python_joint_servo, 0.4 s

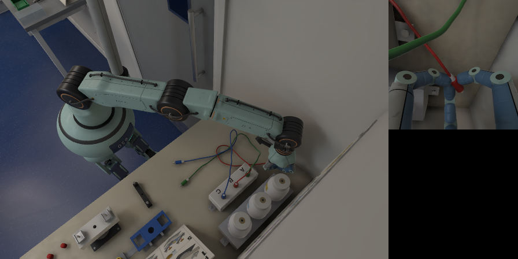R joints -15 68 27 -1 72 -39, 688 198 23, 9 4 -100, 58 81 9, 8, tips 0 -12 130, 13 8 132, -10 -1 130. Torso joints 269. Base. Camera 656 -250 922, -31 40 -86, 84 54 -5
arm.servo_j([-0.268, 1.183, 0.464, -0.021, 1.259, -0.681])
arm.gripper.move(0.008)
arm.move_thumb(0.000, -0.012, 0.130)
arm.move_index(0.013, 0.008, 0.132)
arm.move_middle(-0.010, -0.001, 0.130)
torso.move(0.269)
base.move(0.000, 0.000, 0.000)

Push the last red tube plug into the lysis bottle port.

arm.servo_j([-0.269, 1.168, 0.422, -0.021, 1.317, -0.681])
arm.gripper.move(0.000)
arm.move_thumb(0.000, -0.005, 0.127)
arm.move_index(-0.004, -0.002, 0.121)
arm.move_middle(0.005, -0.003, 0.122)
